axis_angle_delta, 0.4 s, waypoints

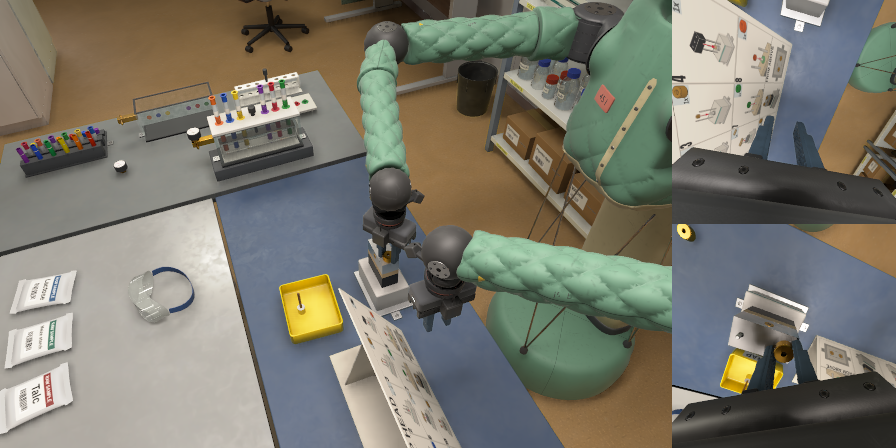R 765 115 977, 0 0 -100, -62 79 0, 25. L 749 348 1038, 0 0 -100, -100 -7 0, 29. Camera 1017 800 1863, -13 -67 -73, -96 26 -6

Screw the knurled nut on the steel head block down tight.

right position: 0.0 0.1 -0.1; rotation: 0.00 0.00 -1.00 49.1; gripper: 0.0
left position: 0.0 0.0 0.0; rotation: -0.87 0.17 -0.47 0.1
